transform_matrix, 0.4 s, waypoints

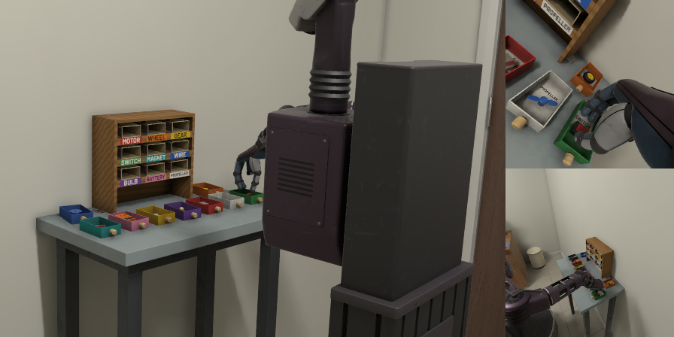R 531 -408 891, 2 0 -100, 100 -5 2, 21, tips 13 22 104, 20 56 105, 6 56 105, -9 35 49, -19 35 44. Base. Camera -572 975 1297, 61 -77 -20, -78 -63 5
matrix: 0.046 0.999 0.017 0.531 0.999 -0.046 0.003 -0.408 0.004 0.017 -1.000 0.891; gripper: 0.021; thumb: 0.013 0.022 0.104; index: 0.020 0.056 0.105; middle: 0.006 0.056 0.105; ring: -0.009 0.035 0.049; little: -0.019 0.035 0.044
base: 0.000 0.000 0.000

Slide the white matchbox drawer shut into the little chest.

matrix: -0.068 0.994 0.088 0.505 0.998 0.067 0.007 -0.360 0.001 0.088 -0.996 0.895; gripper: 0.023; ring: -0.009 0.034 0.055; little: -0.019 0.034 0.047
